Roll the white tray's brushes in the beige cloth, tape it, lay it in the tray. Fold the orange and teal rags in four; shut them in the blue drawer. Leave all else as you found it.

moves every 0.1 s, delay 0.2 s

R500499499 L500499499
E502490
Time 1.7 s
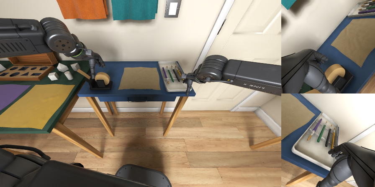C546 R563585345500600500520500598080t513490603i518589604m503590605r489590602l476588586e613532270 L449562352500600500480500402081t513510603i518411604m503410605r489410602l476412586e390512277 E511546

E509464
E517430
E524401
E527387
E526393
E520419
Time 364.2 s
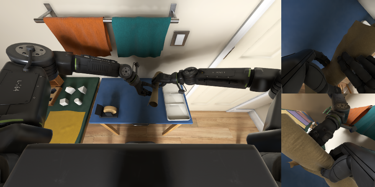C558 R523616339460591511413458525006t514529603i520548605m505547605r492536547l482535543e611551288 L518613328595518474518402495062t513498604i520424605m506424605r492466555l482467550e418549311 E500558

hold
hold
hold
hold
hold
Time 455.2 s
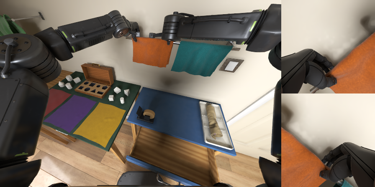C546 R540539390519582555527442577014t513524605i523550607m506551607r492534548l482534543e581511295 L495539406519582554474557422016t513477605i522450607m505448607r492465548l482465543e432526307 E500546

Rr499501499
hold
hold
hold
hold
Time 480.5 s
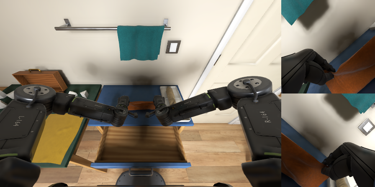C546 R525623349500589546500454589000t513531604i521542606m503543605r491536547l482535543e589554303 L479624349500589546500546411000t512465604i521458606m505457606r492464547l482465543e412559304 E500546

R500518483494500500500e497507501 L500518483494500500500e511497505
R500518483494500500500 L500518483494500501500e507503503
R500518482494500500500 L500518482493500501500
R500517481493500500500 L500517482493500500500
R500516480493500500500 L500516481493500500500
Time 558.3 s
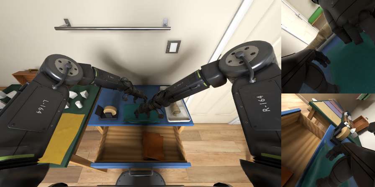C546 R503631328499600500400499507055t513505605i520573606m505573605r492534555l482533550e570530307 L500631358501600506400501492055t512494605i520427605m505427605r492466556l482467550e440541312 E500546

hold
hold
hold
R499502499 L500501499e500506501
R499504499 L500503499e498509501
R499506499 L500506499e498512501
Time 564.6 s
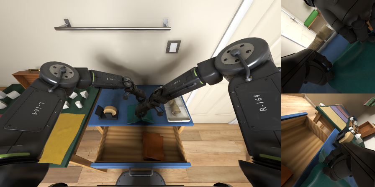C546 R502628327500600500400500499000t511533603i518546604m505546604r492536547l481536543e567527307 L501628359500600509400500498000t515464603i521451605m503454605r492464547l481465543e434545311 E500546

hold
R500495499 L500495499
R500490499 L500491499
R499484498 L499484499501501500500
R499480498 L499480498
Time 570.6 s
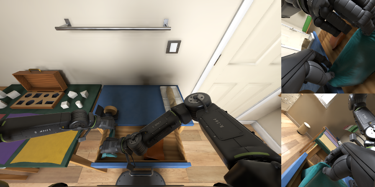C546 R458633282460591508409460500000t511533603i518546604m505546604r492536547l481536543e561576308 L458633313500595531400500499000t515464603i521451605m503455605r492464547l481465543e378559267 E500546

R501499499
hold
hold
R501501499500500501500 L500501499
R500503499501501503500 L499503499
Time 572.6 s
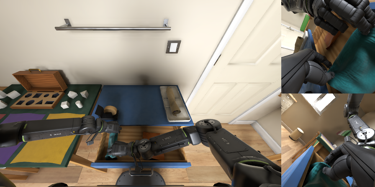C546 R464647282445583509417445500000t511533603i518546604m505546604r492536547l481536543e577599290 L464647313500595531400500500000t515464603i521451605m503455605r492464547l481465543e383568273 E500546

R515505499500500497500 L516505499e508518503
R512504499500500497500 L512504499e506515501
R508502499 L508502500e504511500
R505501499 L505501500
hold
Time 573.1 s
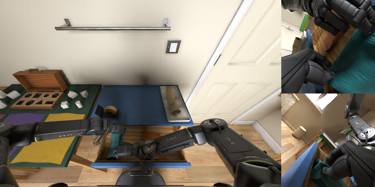C546 R470649282448585509414448500000t511533603i518546604m505546604r492536547l481536543e581597291 L470649313500595531400500499000t515464603i521451605m503455605r492464547l481465543e386575275 E500546

hold
hold
R503502499500500499500 L503502499
R505504499500500497500 L505505499
R508508499500500495500 L508508500e506514499
R509510500500500493500 L511511500e508519498
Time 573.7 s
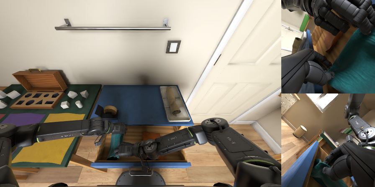C546 R471650282450586509414450500000t511533603i518546604m505546604r492536547l481536543e581596291 L471650313500595531400500500000t515464603i521451605m503455605r492464547l481465543e386576275 E500546

R511512500500500492500 L513512500e510523497
R512513499500500491500 L513513499e511523497
R513512499500500491500 L514513499e511522498
R513512499500500491500 L514512499e511520498
R512511499500500491500 L514511500e511518499
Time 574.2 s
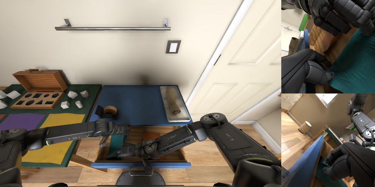C546 R476656282460591509408460500000t511533603i518546604m505546604r492536547l481536543e579592295 L476656313500595530400500500000t515464603i521451605m503455605r492464547l481465543e390585274 E500546

R511510499500500490500 L512510500e511517499
R511509499500500490500 L512510499e511516499
R512509499500500490500 L513510499e511516498
R513508499500500491500 L514509499e513518497
R514508499500500491500 L515508500e514519496
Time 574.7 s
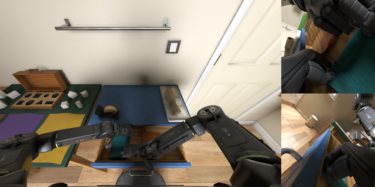C546 R482661282475596508403474501000t511533603i518546604m505546604r492536547l481536543e576586300 L482661313500595531400500500000t515464603i521451605m503455605r492464547l481465543e395593273 E500546

R515506499500500492500 L515506500e513518496
R514505499500500492500 L515505499e513516496
R511503499 L512504499e511513496
R507502499500500496500 L509502500e508510497
R505501499 Le505507498
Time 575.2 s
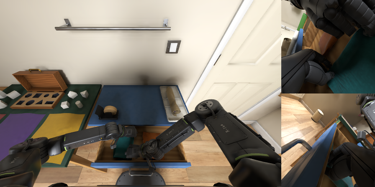C546 R487663282484598508401484501000t511533603i518546604m505546604r492536547l481536543e573581303 L487664313500595530400500500000t515464603i521451605m503454605r492464547l481465543e400600271 E500546

hold
hold
hold
R502500499i499489496m500490495 L502501499t501480490
R503500499t503512495i500496498m500497498r500500501l500499501 L504500499t500489495i498506497m502505496r500501501l500500501
R505499499t502493501i501511501m500511501r500497503l501498504 L505500500t498509501i499492500m502490500r500502505l500501503
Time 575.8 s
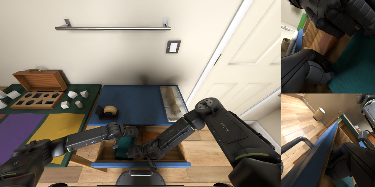C546 R488663282486599508401486501000t511533603i518546604m505546604r492536547l481536543e573580304 L489664313500595531400500500000t515464603i521451605m503454605r492464547l481465543e401601271 E500546

R505499499t501480502i501520501m499520501r500499504l501498506 L506500500t498523502i500483500m502480500r500501505l501502505
R505499499t501476502i501521501m500521501r500499504l500499503 L506499500t497527502i499482500m501479500r500501504l501502506
R505499499t500482501m500513500r500500503l500500501 L505499499m501486500l501501504e505505498
R505499499t500492500i500505500m500505500l500500501 L505498499t499508500i499496500m500495500r500500502e505506496
R505499500t500498500r500500502 L505499499r500500502l500500501e505507495
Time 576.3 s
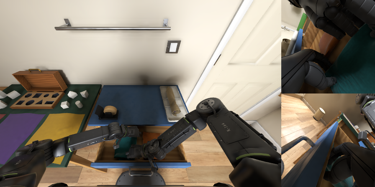C546 R490663282486599508401486501038t513515605i520565606m505566605r492534552l482533548e575580303 L491664313500595531400500499038t513485605i520434605m505434605r492466552l482467548e403603271 E500546

R505499500 L505499499e505506497
R505499500r500500502l500500501 L505499499
R504499499 Lr500500501
hold
R501500499l501499501
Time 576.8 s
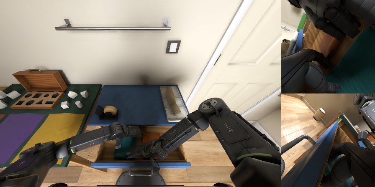C546 R492663282486599508401486501045t513511605i520568606m505568605r492534555l482533549e577579303 L493663313500595531400500499045t512490605i519433605m505432606r492466555l482467550e405605269 E500546

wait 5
L499500500
hold
hold
hold
R501495499 L501495499
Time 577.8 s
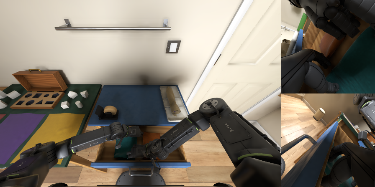C546 R493663282486599508401486501045t513511605i520568606m505568605r492534555l483532550e577579303 L492664313500595531400500499045t512490605i519433605m505432606r492466555l482467550e405605269 E500546

R502489499 L502489499
R502482499 L503481499
R502476499 L503476499
R502472499e501475508 L502472499
R501469499 L501469499
R500468499500500501500 L500467499e494489508
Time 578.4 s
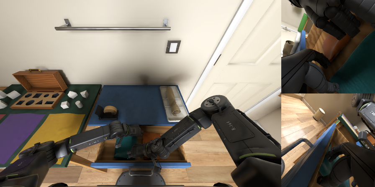C546 R493657282486599508401486501045t513511605i520568606m505568605r492534555l483532550e578573305 L493657313500595531400500499045t512490605i519433605m505432606r492466555l482467550e404604270 E500546

R499468499 L499467498e494489509
R499467499500499502500 L499467499e494489509
R499468499 L499468498e496490508
R499471498500500502500 L499471499e496491507
R499476498 L499476498e497492506
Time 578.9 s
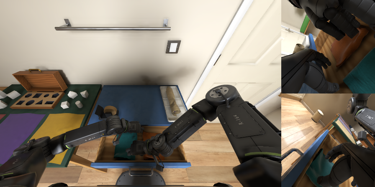C546 R493641282484598508401484500045t513511605i520568606m505568605r492534555l483532550e579562307 L493642313500595531400500499045t512490605i519433605m505432606r492466555l482467550e401599273 E500546

R499482498500500501500 L499482499
R500488499 L500488499
R500493499 L500493499
hold
hold
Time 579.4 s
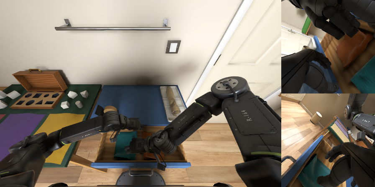C546 R493634281483598508401483500045t513511605i520568606m505568605r492534555l483532550e580556308 L492635313500595531400500499045t512490605i519433605m505432606r492466555l482467550e400597275 E500546

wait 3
R500500499
hold
hold
R500500499 B496500500
B484500501
B467500501
B454500502
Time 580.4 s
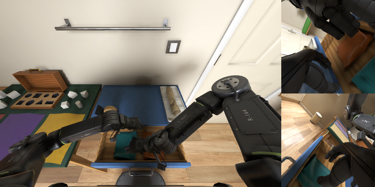C546 R493634281483598508401483500045t513511605i520568606m505568605r492534555l483532550e580556305 L492635312500595530400500499045t512490605i519433605m505432606r492466555l482467550e400597273 E500546

R500498494 B450499502
B453499502
B464500501
B482500500
hold
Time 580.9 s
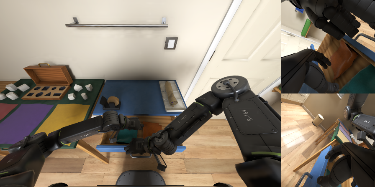C545 R492634282483598509401483500045t513511605i520568606m505568605r492534555l483532550e579556308 L492634313500595531400500499045t512490605i519433605m505432606r492466555l482467550e400597276 E500546

hold
hold
hold
hold
hold
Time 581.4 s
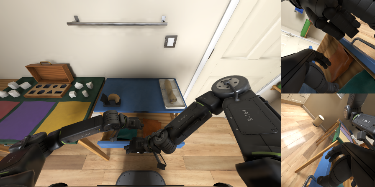C546 R492634281483598508401483500045t513511605i520568606m505568605r492534555l483532550e580556307 L492634312500595530400500499045t512490605i519433605m505432606r492466555l482467550e400597274 E500546

hold
hold
hold
hold
R501500497501502502500t500501500i500499500m500499500 L499498498t500501500i500498500m500499500
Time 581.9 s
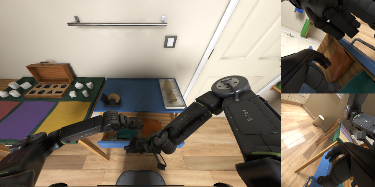C546 R492634281483598508401483500045t513511605i520568606m505568605r492534555l483532550e580556308 L492634313500595531400500499045t512490605i519433605m505432606r492466555l482467550e400597275 E500546

R502500496503505504500t500505500i500495500m500495500 L497496499t500506500i500493500m500493500
R504501495505508506500 L494494499t500512500i500487500m500488500
R505501493506511508500t500505500i500495500m500495500 L492492498m500489500
R505502492507513510500t500505500i500495500m500495500e528547475 L490491498
R505503491508515511500t500504500i500494500m500495500e531554467 L488490498
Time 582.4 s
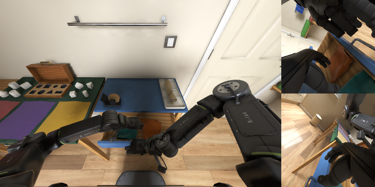C546 R493634280478597514403477507035t513515605i520563606m505563605r492534555l483532550e585564304 L491633312500595531400500499065t512499605i519421606m505422606r492466555l482467550e399596275 E500546

R506505492508515511500t500505500i500494500m500495500e528552463 L488490498
R506505492508516511500t500505500i500494500m500495500e523548461 L487491498
R506506493508516511500t500505500i500494500m500495500e520545458 L487491498
R505507493509516511500t500505500i500494500m500495500e518544455 L486492498
R505508494509515511500t500505500i500494500m500495500e513539456 L486492498
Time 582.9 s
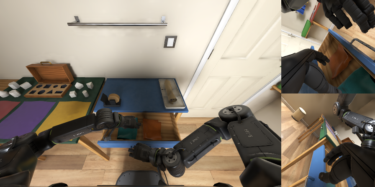C546 R495636278468590531412460525020t513522605i520554606m505556605r492534555l483532550e596585289 L485629312500595531400500499070t512502605i519420606m505419606r492466555l482467550e394591273 E500546

R505508494509515511500t500506500i500494500m500495500e508533462 L486492498
R505509495508515511500t500506500i500494500m500495500e502527468 L486493498
R505509496508515512500t500506500i500493500m500495500 L486494498
R504509496509515512500t500506500m500495500e497525469 L485494498
R504509497509515511500t500506500i500496499m500495500e496526465 L485494498
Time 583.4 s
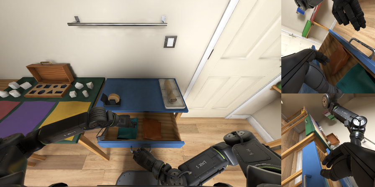C546 R497639277464580548425445537006t513529605i520546606m505549605r492534555l483532550e599600273 L480626312500595531400500499070t512502605i519420606m505419606r492466555l482467550e389587270 E500546

R503510497509516511500m500497500e495526462 L485494498
R504512497508516511500t501512495i498494497m500495497r500500499l500501499e493524462 L484494498
R504514498508515511500t503527486i496487494m499488493r500500498l500500498e490522463 L484495498
R504516498508515511500t504531482i495484492m499486491r500500497e487521465 L484495498
R503517498509515511500t503520490i497489495m499491495l501500498e483521466 L483495498
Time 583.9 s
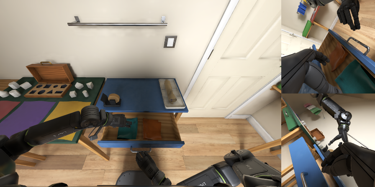C546 R498643277465567565445429544000t513537604i520542605m505543604r492534555l482533550e596610258 L473624311500595531400500499070t512502605i519420606m505419606r492466555l482467550e383581266 E500546

R503519498509515511500t501509495i499494497m500496498r500500498l501500498e480520466 L482495498
R503519499508515511500t500499500i500499500m501501501r500500498l501500498e477519467 L482496498
R503520499508516511500t500498500i500500501m501501501r500500498l500500498e475518463 L482496498
R502521500508516511500r500500498e472517454 L482497498
R502522500508515511500r499501499l500501499e468515446 L482497498
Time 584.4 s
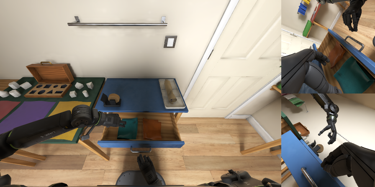C545 R500651277472551581471415543000t513538603i521542606m505543605r492533551l483533546e588619243 L465622311500595531400500499070t512502605i519420606m505419606r492466555l482467550e379575261 E500546

R503521500507514509500l500501500e467511447 L484497498
R503518500506512508500e467507453 L486497498
R503514500504509506500e472503465 L490498499
R502510499502506504500e479501475 L494499499
R501505499501503502500e488500486 L497500499
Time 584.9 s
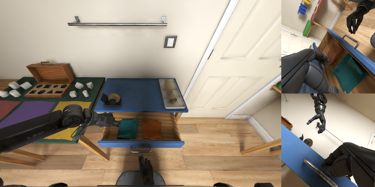C545 R501659278482539590490408538000t512536603i520541605m505543605r491534550l482534546e574623223 L458620310500595531400500499070t512502605i519420606m505419606r492466555l482467550e376569256 E500546

Rr500501501
hold
hold
hold
hold
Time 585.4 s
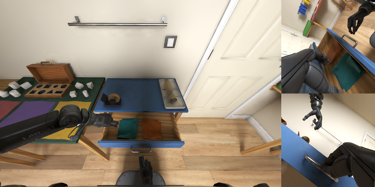C545 R501661278485537591494407537000t512536603i520541605m505543605r492535551l482534546e571623219 L457621310500595531400500499070t512502605i519420606m505419606r492466555l482467550e375568255 E500546

hold
L502499500
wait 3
R501500501t500501499m499501500
R501500502t499497500i501504501m500505501r500499501l500500501e499500496
R501500505t499488500i502512501m500512501r500499503l500500502e498499495
R501500506t500483501i501515501m500515501r500499503l500500503e497499494
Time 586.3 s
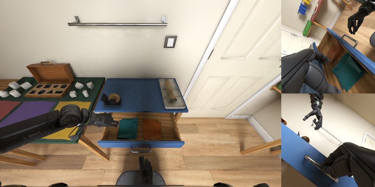C545 R502661278485537591494407537000t512536603i520541605m504544605r492535551l482534546e571623219 L457621310500595531400500499070t512502605i519420606m505419606r492466555l482467550e375568256 E500546

R500500507i501514500m500512500l500500502e497500496
R500501507i500510500r500500502e497500497
R501500508i499505500l500500501e497500497
R501500508e496500497
R501500509i499501499e496500497
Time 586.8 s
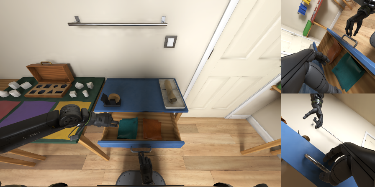C545 R501661282485537591494407537027t512519604i521558606m505559605r492534555l482534549e570623217 L457620310500595531400500499070t512502605i519420606m505419606r492466555l482467550e375568256 E500546

R501501508t501501500i499500499m501499500l500499501e496500497
R501500507e496500497
R501500506e496500497
R500500504l501500500
R501500503
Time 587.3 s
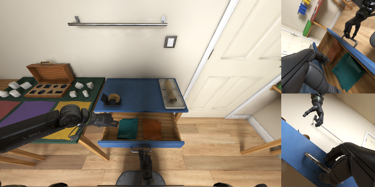C545 R502661285485537591494407537026t513520604i520559605m505558605r492534555l482533550e568623216 L457621310500595531400500499070t512502605i519420606m505419606r492466555l482467550e375568256 E500546

hold
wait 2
Rt500502500i500498500m500497500
Rt500504500i500495500m500495500
Rm500495500
Rt500503500i500495500m500494500
